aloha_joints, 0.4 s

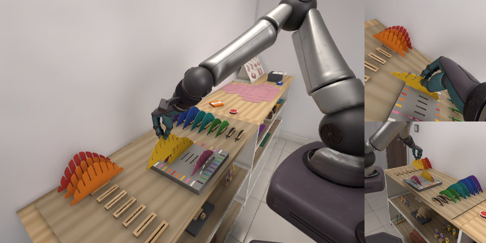R joints 26 46 81 118 -99 54 89, 470 251 196, 7 3 -100, 96 26 8, 0, tips 15 40 124, 23 52 125, 6 53 125, -10 43 56, -22 42 51. Torso joints 663. Base. Camera 14 503 524, 71 -52 -48, -61 -79 -5
[0.457, 0.801, 1.411, 2.052, -1.721, 0.941, 1.558, 0.00, 0.015, 0.040, 0.124, 0.023, 0.052, 0.125, 0.006, 0.053, 0.125, -0.010, 0.043, 0.056, -0.022, 0.042, 0.051, 0.663, 0.000, 0.000, 0.000]

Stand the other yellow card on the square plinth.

[0.885, 0.778, 1.542, 2.303, -1.803, 0.802, 1.530, 0.00, 0.016, 0.055, 0.118, 0.022, 0.044, 0.122, 0.005, 0.046, 0.121, -0.010, 0.044, 0.056, -0.021, 0.041, 0.052, 0.662, 0.000, 0.000, 0.000]
